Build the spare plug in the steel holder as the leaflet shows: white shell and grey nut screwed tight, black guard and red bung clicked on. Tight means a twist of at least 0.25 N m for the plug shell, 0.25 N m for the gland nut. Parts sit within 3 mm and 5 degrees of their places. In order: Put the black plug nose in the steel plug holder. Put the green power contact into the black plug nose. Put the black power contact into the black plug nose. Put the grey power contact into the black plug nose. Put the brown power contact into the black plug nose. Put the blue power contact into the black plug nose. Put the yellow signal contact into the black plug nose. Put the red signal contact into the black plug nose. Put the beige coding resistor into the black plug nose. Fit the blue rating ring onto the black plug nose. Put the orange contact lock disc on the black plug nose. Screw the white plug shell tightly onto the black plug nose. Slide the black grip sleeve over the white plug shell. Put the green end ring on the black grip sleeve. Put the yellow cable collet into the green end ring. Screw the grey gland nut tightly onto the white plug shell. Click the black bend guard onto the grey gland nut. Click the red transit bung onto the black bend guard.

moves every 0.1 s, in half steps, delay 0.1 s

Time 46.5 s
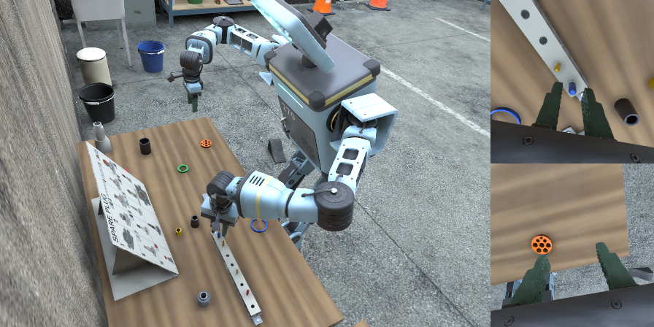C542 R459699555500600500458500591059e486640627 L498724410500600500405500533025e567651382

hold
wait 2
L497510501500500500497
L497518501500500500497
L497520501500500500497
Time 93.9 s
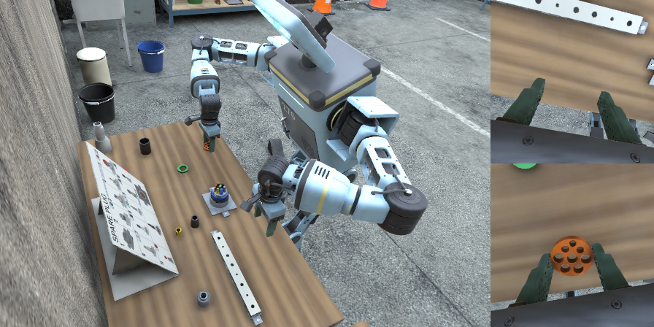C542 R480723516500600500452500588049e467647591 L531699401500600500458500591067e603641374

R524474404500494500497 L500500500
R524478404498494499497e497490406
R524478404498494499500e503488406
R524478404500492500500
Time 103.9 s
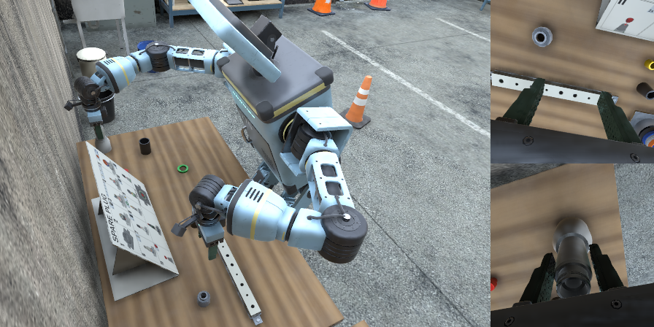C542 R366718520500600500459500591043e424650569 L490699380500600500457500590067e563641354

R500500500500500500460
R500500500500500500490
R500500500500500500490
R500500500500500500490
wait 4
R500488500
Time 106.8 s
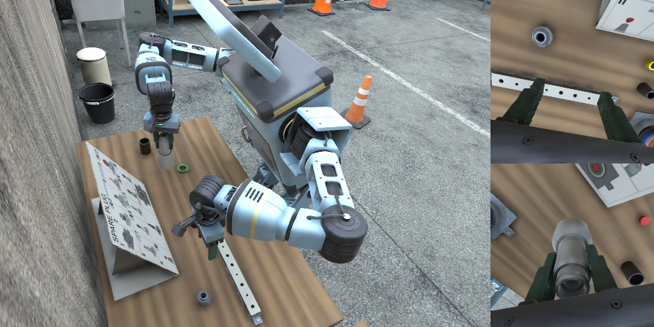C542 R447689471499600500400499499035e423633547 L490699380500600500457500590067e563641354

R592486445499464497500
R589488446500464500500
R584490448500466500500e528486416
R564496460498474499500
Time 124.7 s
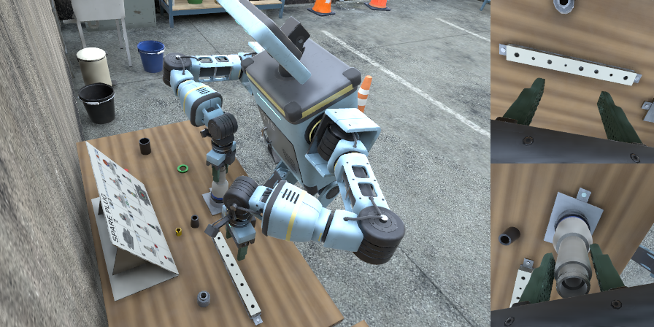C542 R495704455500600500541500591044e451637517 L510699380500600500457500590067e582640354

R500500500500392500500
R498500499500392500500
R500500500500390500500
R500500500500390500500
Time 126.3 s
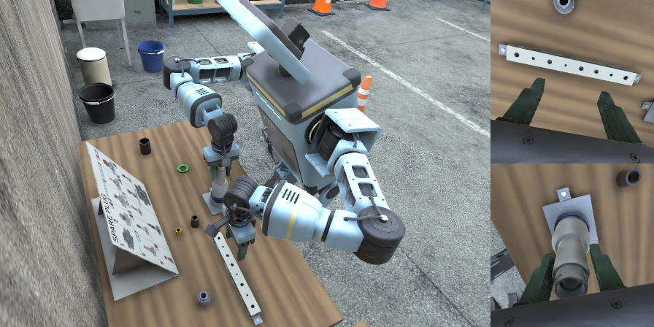C542 R495703455500600500410500456037e450641518 L510699380500600500457500590067e582641354

hold
R500500500500526500500
R500500500500570500500e500492500
R500500500499598502500
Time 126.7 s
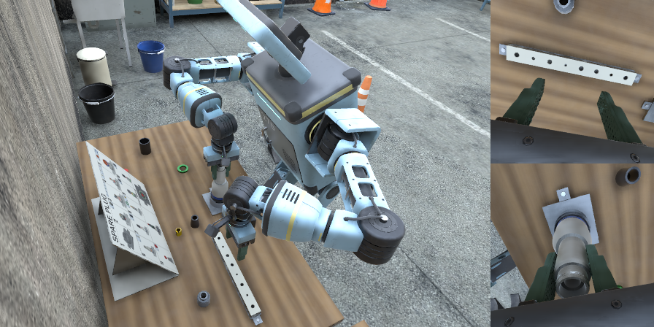C542 R495703455500600500407500463035e450641518 L510699380500600500457500590067e582641354

R500500500499606502500
R500500500500608500500
R498500499500610500500e499496502
R500500500500610500500
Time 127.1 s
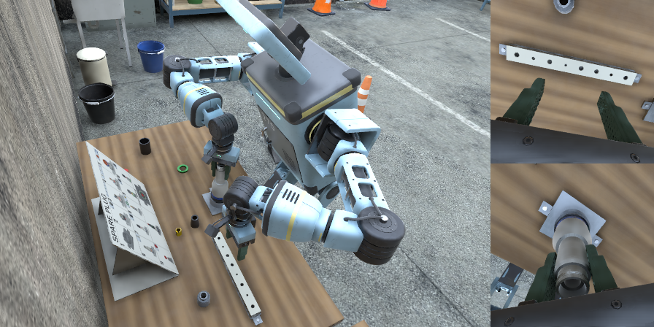C542 R495704455500600500408500539035e451640517 L510699380500600500457500590067e582641354

R500500500500610500500
R500500500499608502500e499494502
R500500500499608502500
R498500499499610502500e503488497
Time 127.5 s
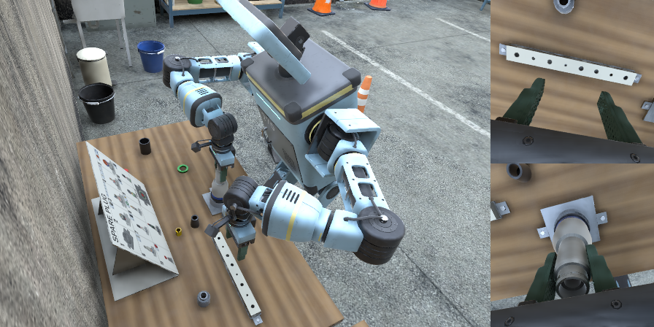C542 R495704455500600500466500594035e451639517 L510699380500600500457500590067e582641354

R498500499499610502500
R498500499499608502500
R498500499499608502500
R498500499499610502500
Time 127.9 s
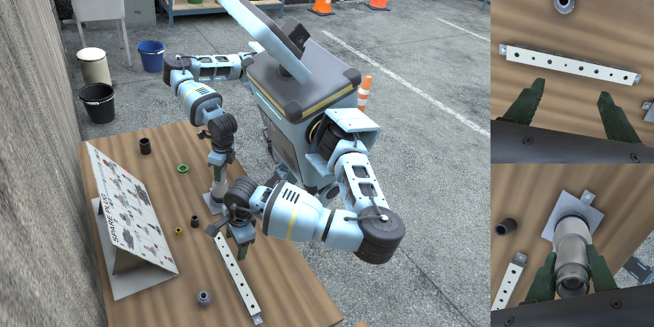C542 R495704455501600500546499589035e451637517 L510699380500600500457500590067e582640354

R498500499499610502500e503486497
R498500499499610502500
R499500497499608502500
R499500497499608502500
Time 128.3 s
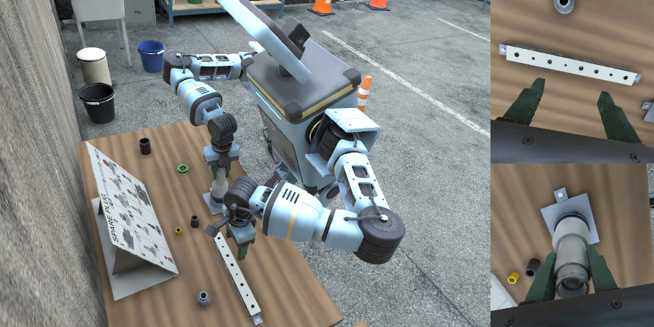C542 R495704455501600500596499527035e451636517 L510699380500600500457500590067e582640354

R498500499499610502500
R498500499499610502500e503488497
R498500499499608502500
R498500499499608502500
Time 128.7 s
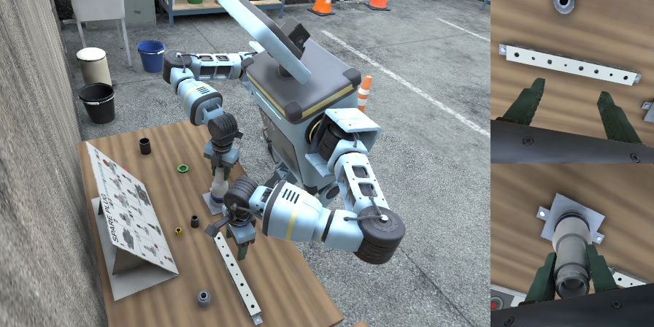C542 R495704455501600500585499448035e451635517 L510699380500600500457500590067e582640354

R498500499499610502500
R498500499502610501500e504486495
R498500499502608501500
R500500500499608502500
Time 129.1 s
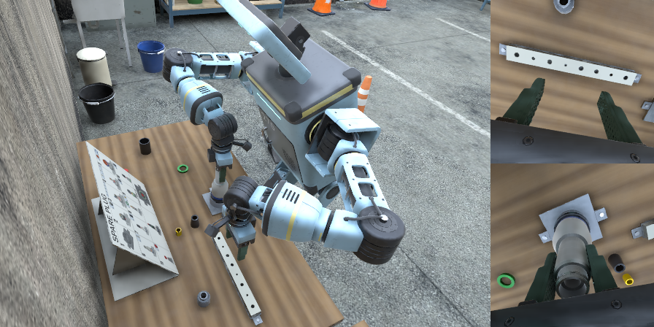C542 R495704455501600500520500402035e452633517 L510699380500600500457500590067e582641354

R500500500499610502500
R498500499500586500500
R498500499500540500500
R500500500500510500500
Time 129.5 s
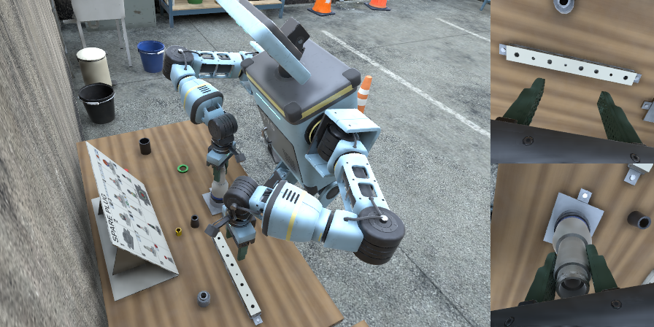C542 R495704455500600500447500415035e452631517 L510699380500600500457500590067e582641354

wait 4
R500502500
hold
hold
R498502499500500500510
R498502499500500500509
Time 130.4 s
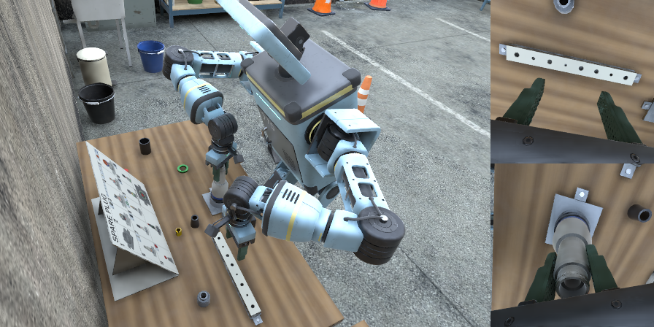C542 R495704455500600500443500418035e452631517 L510699380500600500457500590067e582641354

hold
hold
R502500501500478500500
R502500501500438500500e500500500
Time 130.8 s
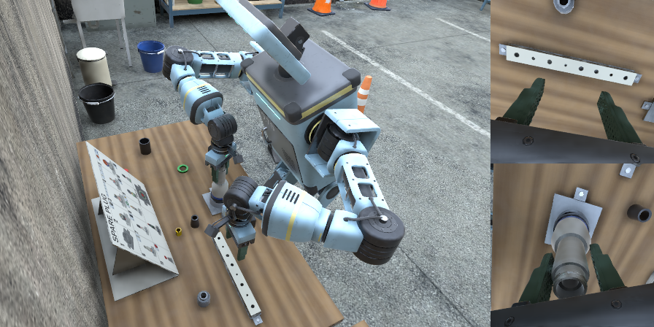C542 R495704455500600500443500418044e452631517 L510699380500600500457500590067e582641354

R500498500500410500500
R500498500500402500500
R500500500500402500500
R500500500500402500500
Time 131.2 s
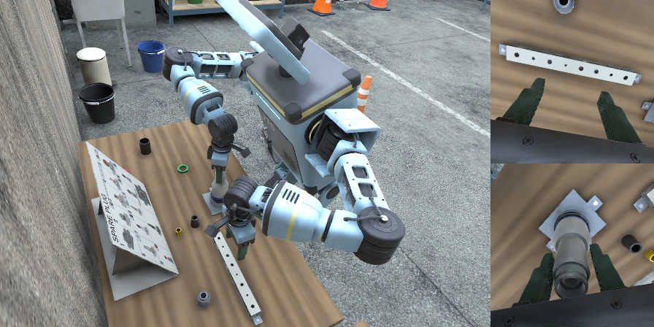C542 R495704455500600500499500400044e452632517 L510699380500600500457500590067e582641354

R500500500500402500500
R500500500500402500500e500502500
R500500500500402500500
R500498500500400500500
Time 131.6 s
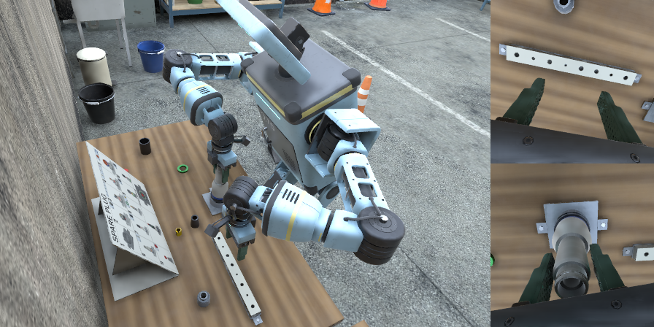C542 R495704455500600500566500425044e451634517 L510699380500600500457500590067e582641354

R498500499500400500500
R498500499500402500500
R500500500500402500500
R502500501500402500500
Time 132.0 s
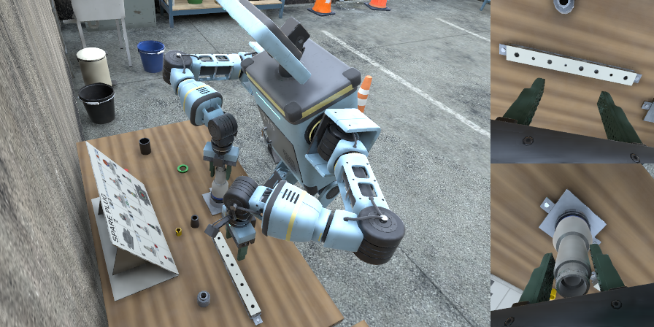C542 R495704455500600500600500490044e451636517 L510699380500600500457500590067e582641354

R500500500500402500500e500500500
R500500500500402500500
R500498500500424500500
R500500500500462500500
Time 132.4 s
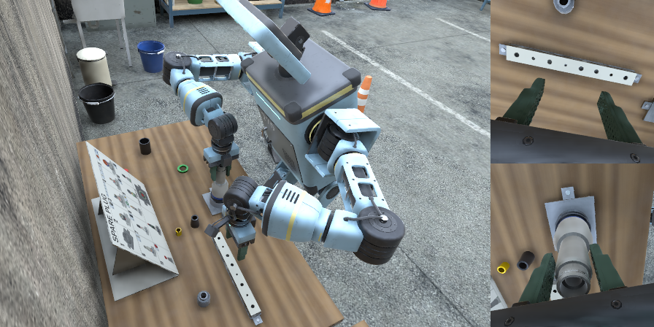C542 R495704455500600500580500560044e451637517 L510699380500600500457500590067e582641354

hold
R500500500
R500500500500502500494
hold
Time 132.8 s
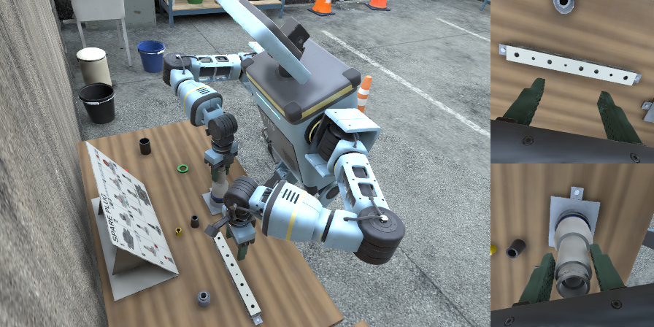C542 R495704455500600500568500573044e451637517 L510699380500600500457500590067e582641354

R500500500500500500494
hold
R500500500500500500494
hold
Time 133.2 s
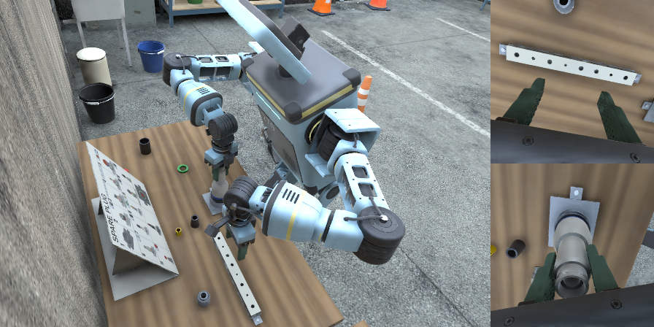C542 R495704455500600500569500573036e451637517 L510699380500600500457500590067e582641354

R500500500500522500500
R498500499500560500500
R498500499500586500500
R500500500500594500500e503488497
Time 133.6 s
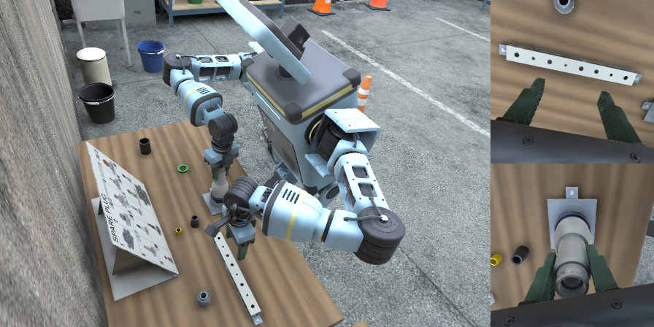C542 R495704455500600500582500557036e451637517 L510699380500600500457500590067e582641354

R500500500500596500500
R500500500500596500500
R500500500500596500500
R500500500500596500500
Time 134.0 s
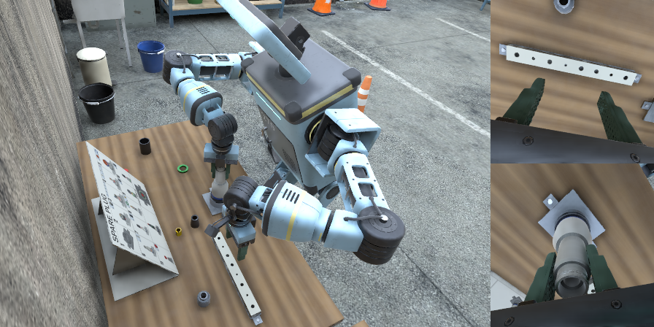C542 R495704455500600500599500489036e451635517 L510699380500600500457500590067e582641354

R500500500500596500500
R501500498500596500500e503488497
R501500498500590500500
R500500500499578502500
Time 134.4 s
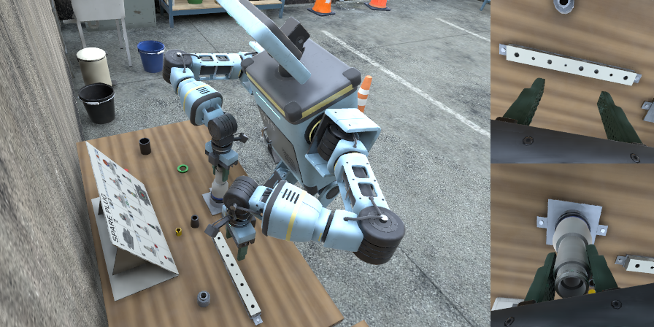C542 R495704455500600500567500426036e451634517 L510699380500600500457500590067e582641354

R500500500500564500500
R502500501500548500504
R500500500500534500500
R500500500500518500500
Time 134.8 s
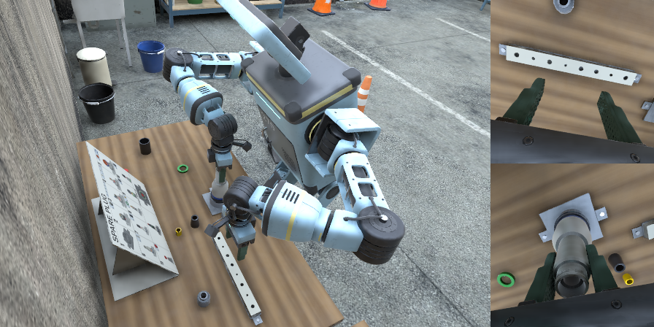C542 R495704455500600500527500404036e452633517 L510699380500600500457500590067e582641354

hold
hold
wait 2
R500500500500504500510
R500500500500504500508
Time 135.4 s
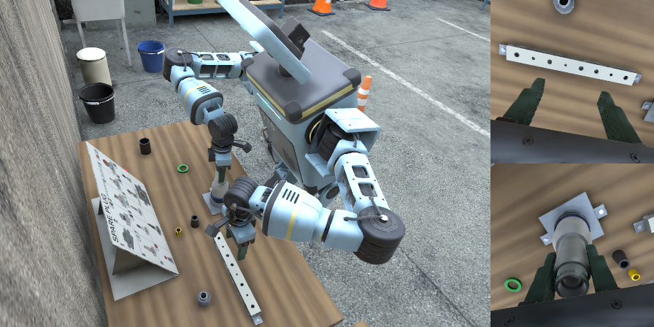C542 R495704455500600500520500402035e452633517 L510699380500600500457500590067e582641354

hold
hold
hold
hold
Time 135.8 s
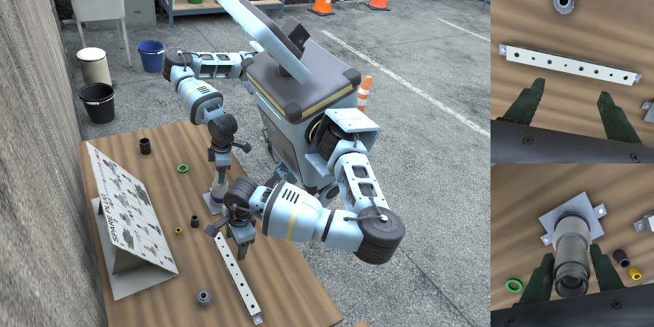C542 R495704455500600500519500402043e452633517 L510699380500600500457500590067e582641354

R500482500
R500458500
R500430500
R495412502500496500503
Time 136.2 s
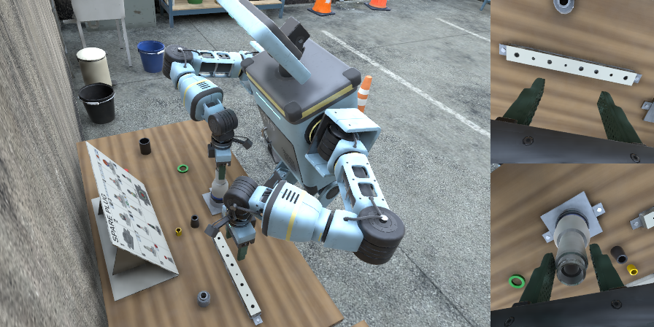C542 R495698455500600500519500402043e452631517 L510699380500600500457500590067e582641354

R479418515500476500500
R459440533500452500500
R436472552501438498500
R421496561501434498500
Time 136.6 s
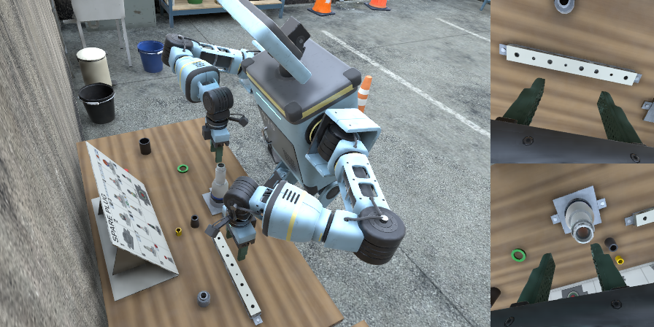C542 R489682460500600500542500409046e451624525 L510699380500600500457500590067e582640354

R418512564500432500500e476522592
R418518564500432500505
R420524564502432501500
R420530563502432501500
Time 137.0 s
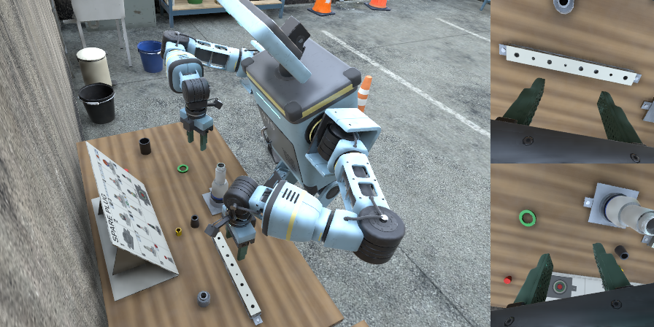C542 R471685474501600500581499441051e445628545 L510699380500600500457500590067e582640354

R420532563500432500500
R420532563500432500503
R423534562500432500500
R424538560500432500500
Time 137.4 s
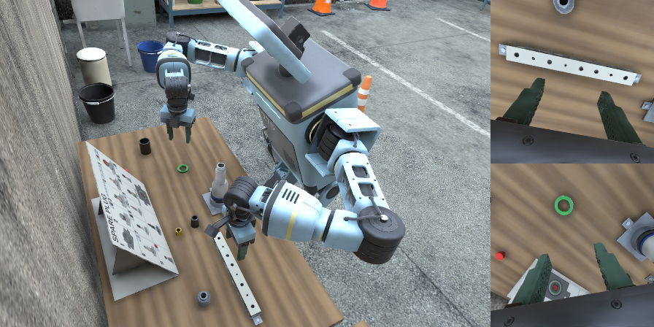C542 R454692488501600500599499489054e445636563 L510699380500600500457500590067e582640354

R424540560500432500500e512520561
R423540562500432500504e513516553
R424540560500432500500
R425542558499432502500
